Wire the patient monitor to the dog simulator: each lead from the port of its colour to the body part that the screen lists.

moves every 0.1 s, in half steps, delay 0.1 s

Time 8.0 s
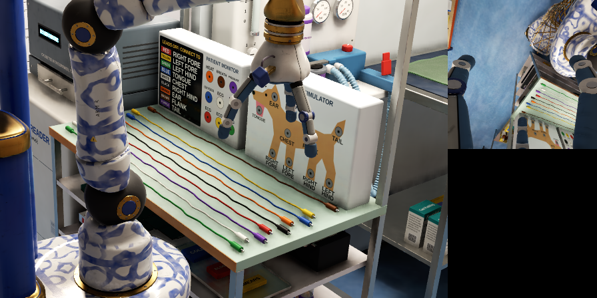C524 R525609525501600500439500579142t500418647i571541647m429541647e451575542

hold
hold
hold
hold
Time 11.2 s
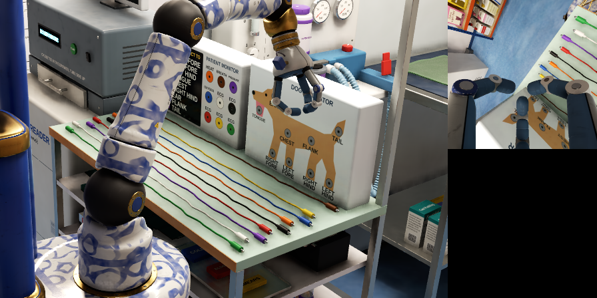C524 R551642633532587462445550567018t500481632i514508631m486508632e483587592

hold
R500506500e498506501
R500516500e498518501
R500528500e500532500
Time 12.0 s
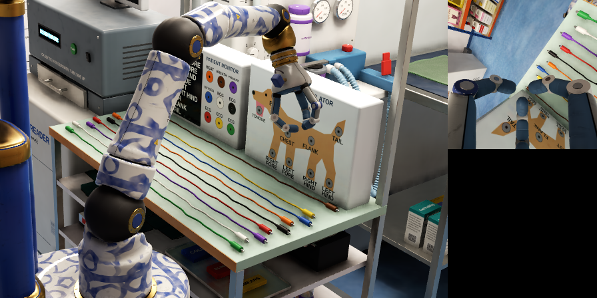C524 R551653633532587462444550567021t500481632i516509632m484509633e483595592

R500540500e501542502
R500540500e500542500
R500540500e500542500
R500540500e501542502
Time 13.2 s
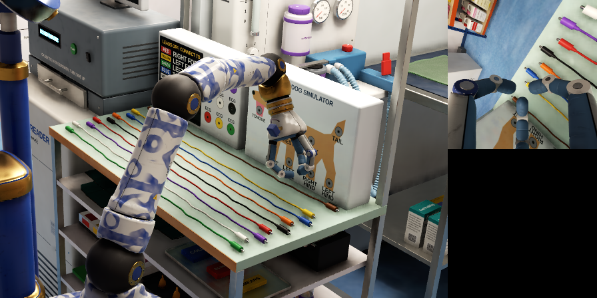C524 R551680633532587462444550567021t500481632i516509632m484509633e483624592

hold
hold
hold
hold
R497512499
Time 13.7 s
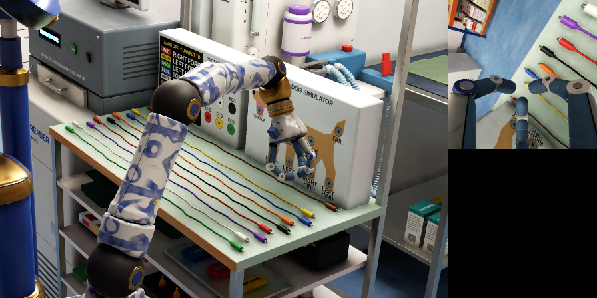C524 R551681633532587462445550567021t500481632i516509632m484509633e483626592

R497524499
R500536500499500498500
R500546500
R500550500
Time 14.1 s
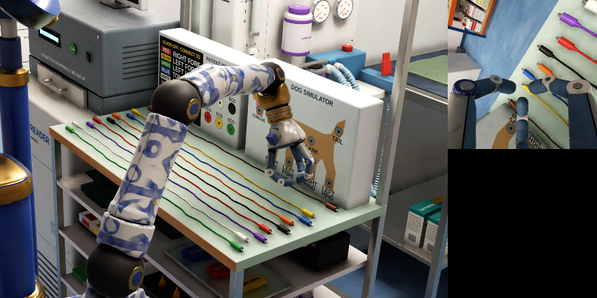C524 R551686633532587461445550567021t500481632i516509632m484509633e482626592

R500548500
R498540501
R497528499
R499514498
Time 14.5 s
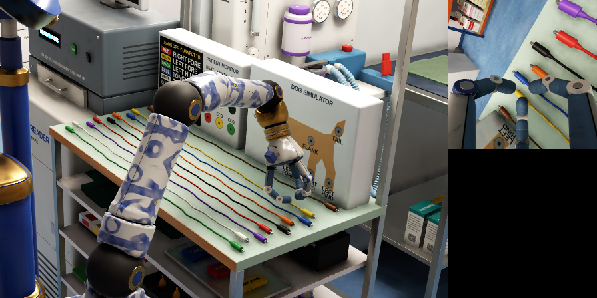C524 R551696633532586461445550567021t500481632i516509632m484509633e483627594

hold
hold
R508498505503502498500
R515496509506502494500
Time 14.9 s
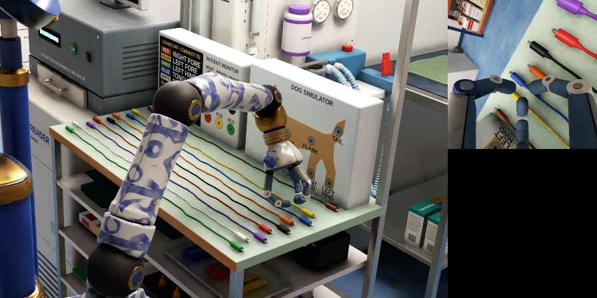C524 R551698633532586461445550567021t500481632i516509632m484509633e483627594

R523498514509500487500
R527500516514500482500
R528502518518502479500
R527508516518502479500
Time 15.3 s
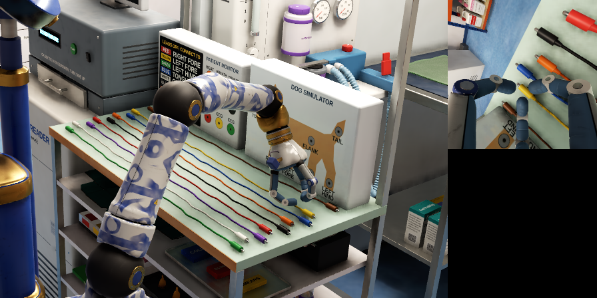C524 R555698636540586467450550571021t500481632i516509632m484509633e483627594

R519520512518502479500
R510526505518502479500
R502524503514500484500
R499518503508500490500
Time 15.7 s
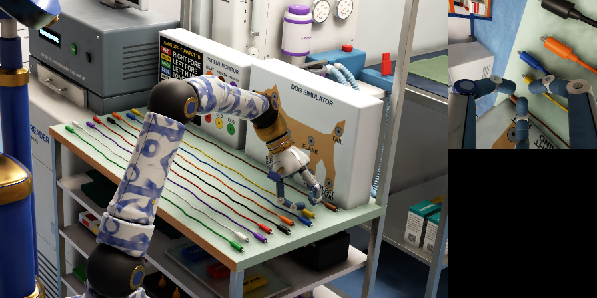C524 R560702639552582477459547578021t500481632i516509632m484509633e481626592

R494510509
R486502516
R482502521
R482500523i501502501
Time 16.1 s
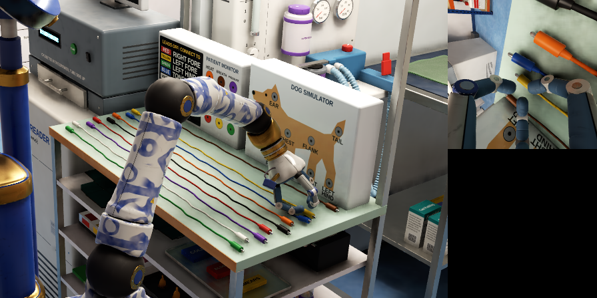C524 R559704641556581480462546580021t500481632i516508632m484509633e479625592

R483500522
R486500518i502503501
R491490513
R496480505i502503501
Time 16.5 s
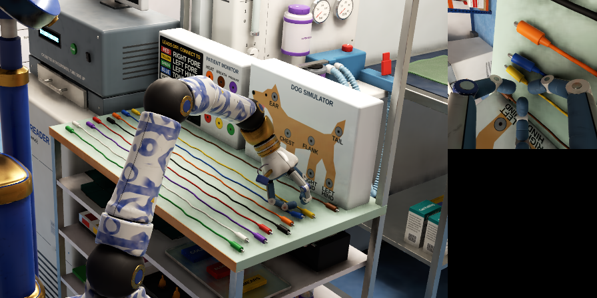C524 R555704646556581480461546580021t500481632i516508632m484509633e478626595

R500484500i501501501
hold
Ri499499500
hold
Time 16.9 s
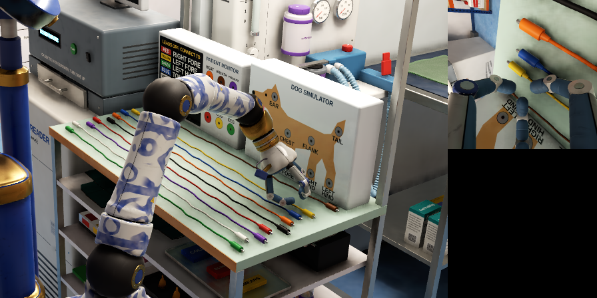C524 R555701647556581480461546580023t500481632i517511633m484509633e478626594

R500498500
R499494498497500502500
R496490498494498506500
R493490497490498514500
R490492492486498518500
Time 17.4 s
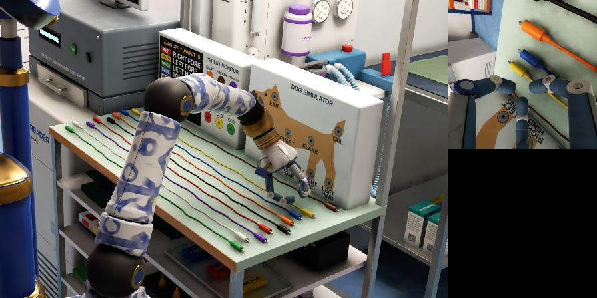C524 R554700646554581479460547579022t500481632i516510633m484509633e478626594

R485496488482498521500
R483498487482498521500
R483500487482498521500
R484502489484498520500
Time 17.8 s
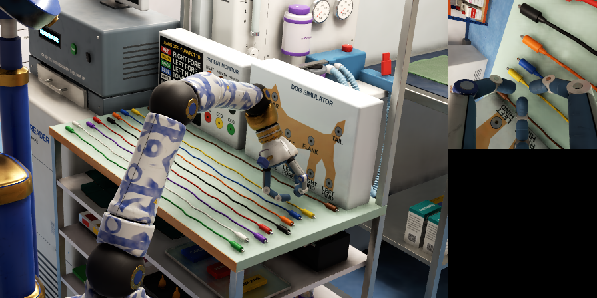C524 R551699644544585471452549573022t500481632i516510633m484509633e482628596

R487500491488500515500
R492500495492500510500
R496500498
R499500498
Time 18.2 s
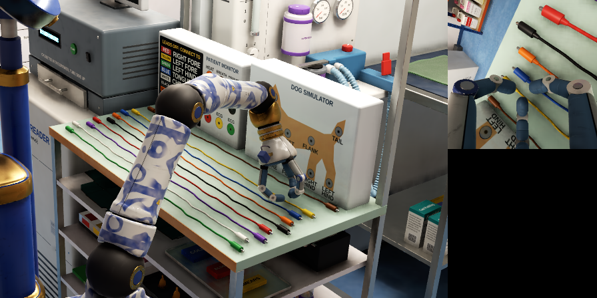C524 R548699642532587462445550567022t500481632i516510633m484509633e484631599

hold
hold
R506508494
R509518487
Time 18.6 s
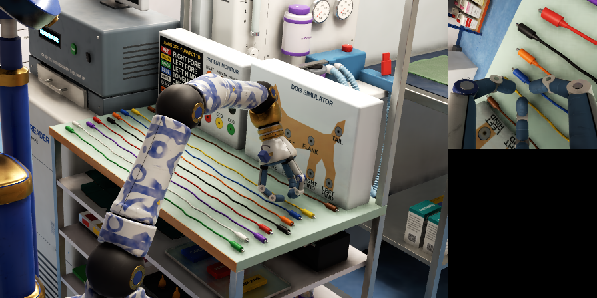C524 R548699641532587462445550566022t500481632i516510633m484509633e484631599

R509528487
R506536491
R504534495501498502500
R502524496
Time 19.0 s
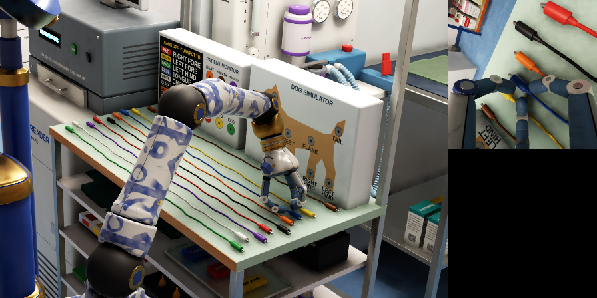C524 R550706639532587462444550566022t500481632i516510633m484509633e485631599

R501512497
R502510499t500502500i498499500m502500500
R502510499t500505500i496498500m504499500
R502510499497500499500
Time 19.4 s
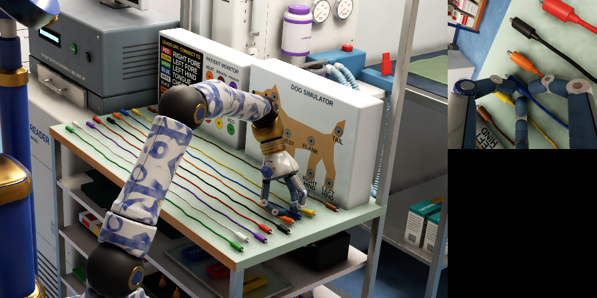C524 R549708639532587463444549567020t500482632i516508632m484507632e485631599

Ri496499501m504499501
R500512500t500503501i496499501m504499501
Rt500503501i496499501m504499501
Rm504500500
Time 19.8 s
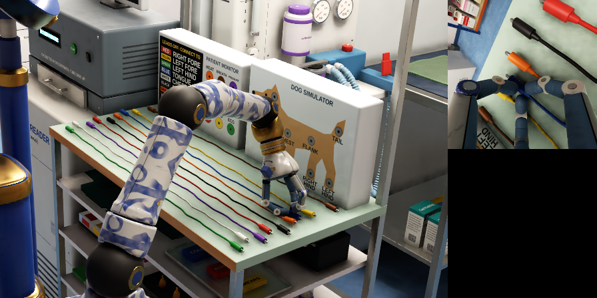C524 R550707639532587462444550566012t500484632i512506633m488505633e485631599

R500512500t500504501i499501500m501501500
R498512501t500502500
R499510503t500503498i493497496m507498496
R499508503
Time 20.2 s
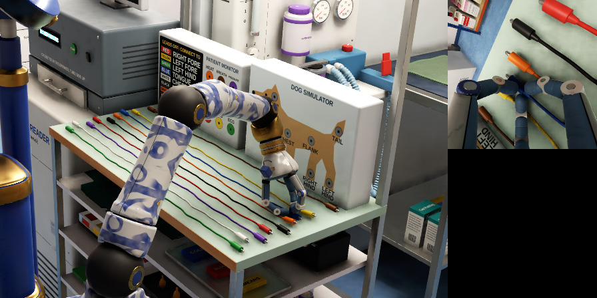C524 R549707639532587462444550566012t500484632i511506633m488505633e485631599

R501506502
R502500499
R500496500t500502500i494499496
R500490500t500502500i493498496m506498497
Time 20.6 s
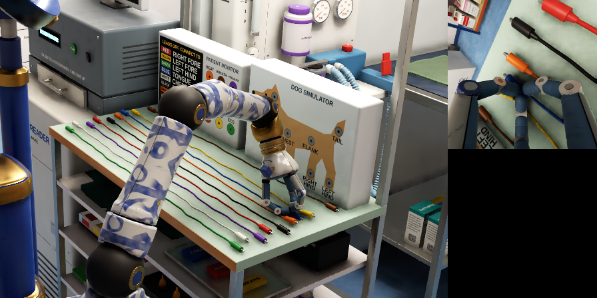C524 R549707640532587462444550566007t500487630i510504633m490504632e485632599

R500482500t500502500i492498495m507498496
R500478500t500503499i492497495m508497495
R500478500t500504499i491496494m509497494
R500480500t500504499m510496494
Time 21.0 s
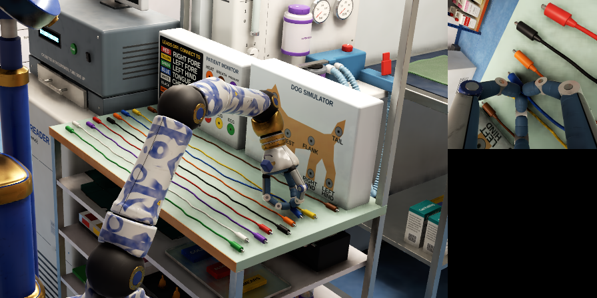C524 R549703640532587462444550566004t500489630i509503632m491503632e485631598

R500488500t500503499i489496493m511496493
Rt500503499i488496492m512496492
Rt500504498i487495491
Ri486495491m513495491
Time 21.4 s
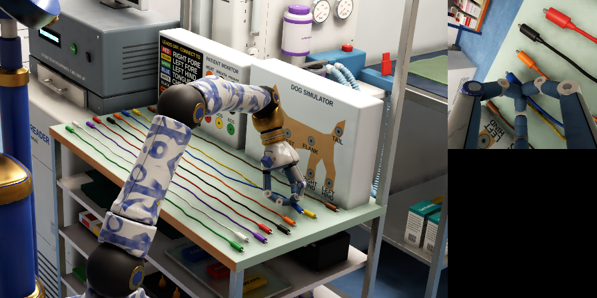C524 R549701640532587462444550566002t500491629i509502633m491502632e485631598

R500498500t500502499i489497493m511497493
R500490500t500501501i491498495m509498495
R499482498t500500501i493499496m508499496
R499474498t500499502i494499497m506499497
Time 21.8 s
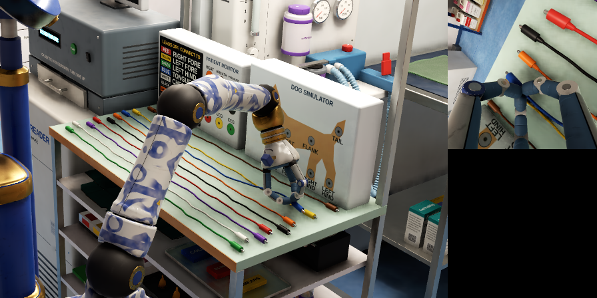C524 R549700640532587462444550566002t500491630i509502633m491502633e485630598

R499468498i494499497m506499497
R498458501i495500497m505500497
R495448503500496500500t500499501i495500498m505500498
R494440509499488498500
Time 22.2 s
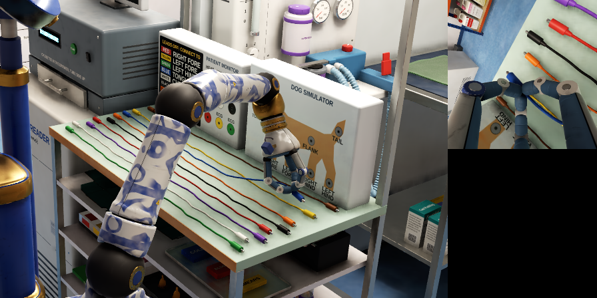C524 R549692640532587462443550566002t500491631i509503634m491503634e484629597

R493434511500480496500t500498501i496500498m504500498
R488434519500474496500
R485434528499468494500t500499501
R481440538499466494500
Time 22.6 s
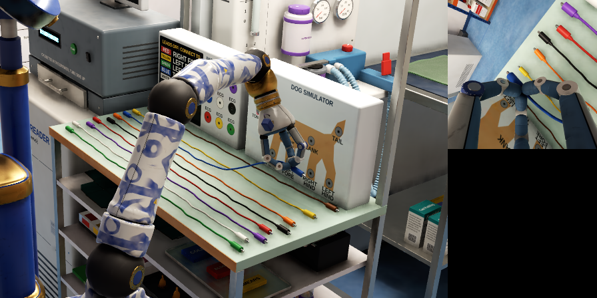C524 R547677643541586468435552555003t500490631i509503634m491503634e481627594

R475446544500466493500
R471456549500466493500
R467464553499466494500
R465472557499466494500
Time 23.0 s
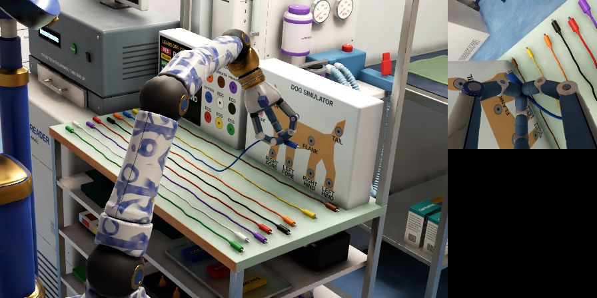C524 R541666654552583480425556536003t500490632i509503634m491503634e476625593

R464478560500464493500
R462484559501466494500
R460488560501466494500
R459494559499466494500
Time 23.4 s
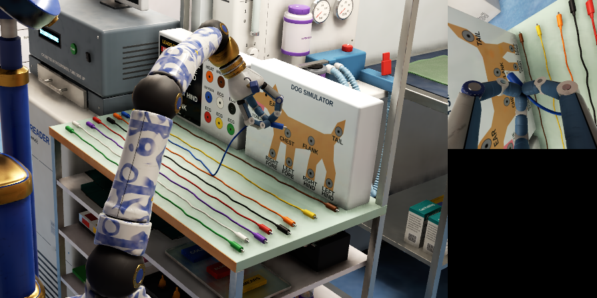C524 R533661667559580494421559516003t500490632i509503634m491503634e473625594

R457500560499466494500
R459506559501466494500
R459508559501464494500
R458512557501464494500
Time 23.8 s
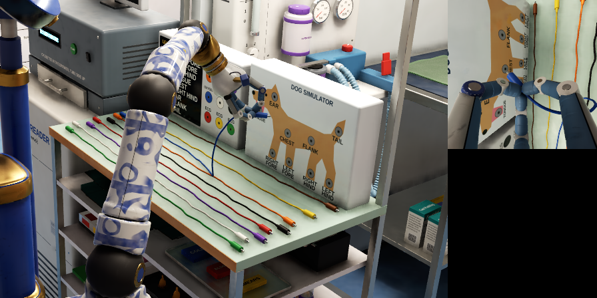C524 R524662681562577510423563494003t500490632i509503634m491503634e470625596

R458518557501466494500
R466522554501466494500
R474528552500464496500
R486530546500466496500
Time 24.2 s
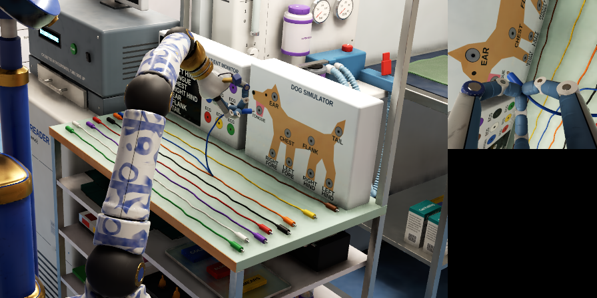C524 R516666694561575526430566474003t500490632i509503634m491503634e469626597

R501530539501466494500
R515522531501470494500
R524514523501476497500
R524508516501486497500
